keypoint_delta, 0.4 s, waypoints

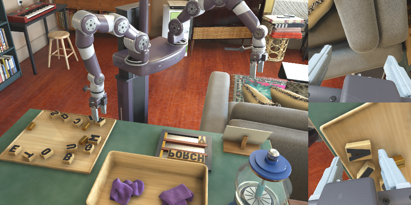R -265 828 1159, 0 100 0, -40 0 -92, 64. L 584 637 1326, 12 99 -10, -64 0 -77, 94. Base. Camera 895, 2 54 84, 100 -3 0

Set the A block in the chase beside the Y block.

R498522503499500495500500504 L500500500 B500500500
